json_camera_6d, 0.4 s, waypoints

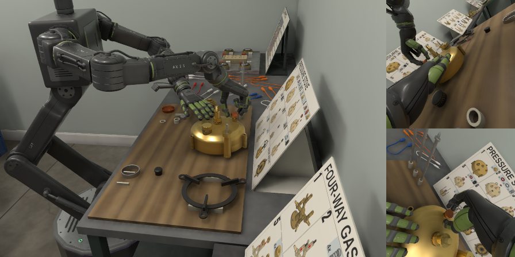R 140 -56 1138, 5 89 46, 94 -19 27, 31, tips 15 24 124, 24 70 125, 6 70 125, -10 41 65, -21 40 58. L 3 -18 1264, 23 97 13, -40 -2 91, 30, tips 55 -104 74, 26 -144 96, 4 -154 101, -18 -145 97, -40 -123 85. Base. Camera 601, -5 -88 -46
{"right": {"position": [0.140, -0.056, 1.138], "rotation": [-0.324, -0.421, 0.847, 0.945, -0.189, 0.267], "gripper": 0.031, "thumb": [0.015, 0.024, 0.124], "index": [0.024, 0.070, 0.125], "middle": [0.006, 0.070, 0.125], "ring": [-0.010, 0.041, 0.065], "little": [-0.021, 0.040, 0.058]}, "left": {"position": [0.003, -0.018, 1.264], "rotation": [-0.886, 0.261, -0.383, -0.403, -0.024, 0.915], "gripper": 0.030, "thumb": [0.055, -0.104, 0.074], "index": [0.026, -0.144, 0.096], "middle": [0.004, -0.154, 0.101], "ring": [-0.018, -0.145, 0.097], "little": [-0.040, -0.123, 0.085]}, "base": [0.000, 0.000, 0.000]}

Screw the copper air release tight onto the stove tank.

{"right": {"position": [0.143, -0.056, 1.137], "rotation": [-0.808, -0.236, 0.539, 0.586, -0.400, 0.704], "gripper": 0.032, "thumb": [0.015, 0.023, 0.124], "index": [0.024, 0.070, 0.125], "middle": [0.006, 0.070, 0.125], "ring": [-0.010, 0.040, 0.065], "little": [-0.021, 0.039, 0.060]}, "left": {"position": [0.002, -0.005, 1.275], "rotation": [-0.884, 0.254, -0.392, -0.428, -0.101, 0.898], "gripper": 0.015, "thumb": [0.055, -0.104, 0.074], "index": [0.026, -0.144, 0.097], "middle": [0.005, -0.126, 0.123], "ring": [-0.018, -0.143, 0.100], "little": [-0.040, -0.123, 0.085]}, "base": [0.000, 0.000, 0.000]}
